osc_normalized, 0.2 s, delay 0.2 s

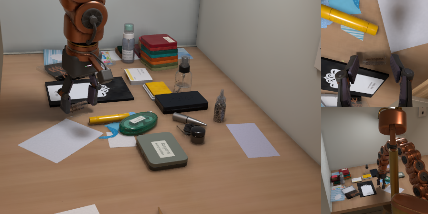R 253 493 783, -15 6 -99, -34 -94 0, 58. Camera 833 -217 1236, -41 79 -45, 87 49 5

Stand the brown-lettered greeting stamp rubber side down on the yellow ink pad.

[0.019, -0.009, -0.010, 0.080, 0.216, 0.000, -0.21]
